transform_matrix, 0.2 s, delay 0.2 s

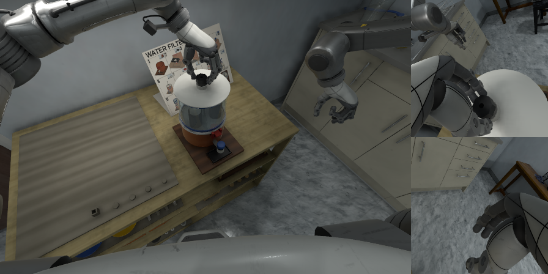R 490 -466 205, 0 0 -100, -51 -86 0, 42, tips 14 22 134, 26 79 135, 7 80 135, -11 44 71. L 595 -44 316, -1 2 -100, 30 95 1, 35, tips 14 -25 134, 26 -76 136, 7 -75 135, -11 -44 68. Base. Head -6 55. Camera 129 -10 668, 56 -5 -83, -10 -100 0
right matrix: 0.863 -0.506 -0.005 0.490 -0.506 -0.863 0.000 -0.466 -0.004 0.002 -1.000 0.205; gripper: 0.042; thumb: 0.014 0.022 0.134; index: 0.026 0.079 0.135; middle: 0.007 0.080 0.135; ring: -0.011 0.044 0.071
left matrix: -0.954 0.299 -0.014 0.595 0.299 0.954 0.019 -0.044 0.019 0.014 -1.000 0.316; gripper: 0.035; thumb: 0.014 -0.025 0.134; index: 0.026 -0.076 0.136; middle: 0.007 -0.075 0.135; ring: -0.011 -0.044 0.068
base: 0.000 0.000 0.000
head: -0.100 0.969

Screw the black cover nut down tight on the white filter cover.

right matrix: 0.863 -0.506 -0.005 0.490 -0.506 -0.863 -0.002 -0.466 -0.003 0.004 -1.000 0.205; thumb: 0.014 0.021 0.134; middle: 0.006 0.080 0.135
left matrix: -0.858 -0.513 -0.019 0.594 -0.513 0.858 0.000 -0.043 0.016 0.010 -1.000 0.316; gripper: 0.043; thumb: 0.013 -0.021 0.134; index: 0.026 -0.081 0.136; middle: 0.007 -0.080 0.135; ring: -0.011 -0.044 0.070
base: 0.000 0.000 -0.001
head: -0.100 0.967
